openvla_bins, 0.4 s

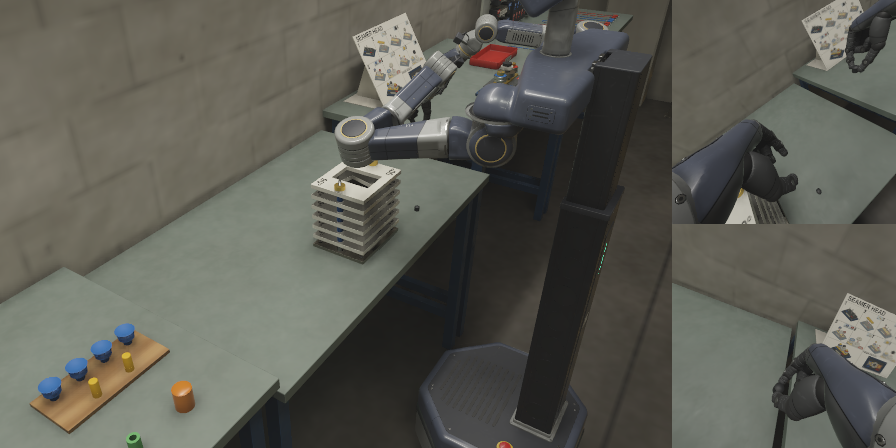R 323 -432 1940, -16 92 36, -74 -35 57, 4, tips 16 33 124, 15 60 125, 7 44 67, -10 41 60, -21 40 55. L 233 -286 1707, 21 72 66, 66 40 -64, 17, tips 15 -25 124, 15 -69 126, 6 -44 74, -10 -40 66, -21 -39 60. Base. Camera 983, -1 -84 -54

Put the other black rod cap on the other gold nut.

128 128 128 128 128 128 1 127 128 128 128 128 128 128 128 128 128 128 128 128 128 128 129 143 138 128 128 128 45 128 128 128 128 128 128 128 128 128 128 128 128 128 128 128 128 128 128
